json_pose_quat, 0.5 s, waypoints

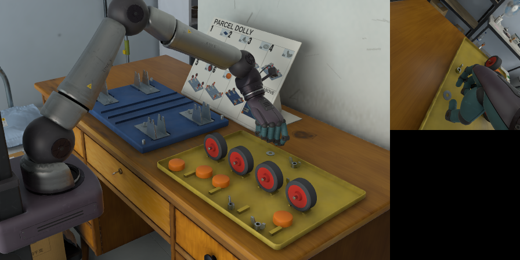R 623 -163 35, 0 0 -100, 2 -100 0, 18, tips 16 24 106, 17 69 107, 7 43 74, -10 40 66, -21 39 60. Base. Camera -258 -977 661, 54 71 -44, 80 -60 0
{"arm": {"position": [0.623, -0.163, 0.035], "rotation": [0.001, 1.000, 0.012, -0.001], "gripper": 0.018, "thumb": [0.016, 0.024, 0.106], "index": [0.017, 0.069, 0.107], "middle": [0.007, 0.043, 0.074], "ring": [-0.010, 0.040, 0.066], "little": [-0.021, 0.039, 0.060]}, "base": [0.000, 0.000, 0.000]}

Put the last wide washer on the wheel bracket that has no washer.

{"arm": {"position": [0.623, -0.166, -0.001], "rotation": [0.012, 1.000, 0.012, -0.001], "gripper": 0.019, "thumb": [0.016, 0.023, 0.107], "index": [0.017, 0.071, 0.108], "middle": [0.007, 0.043, 0.075]}}
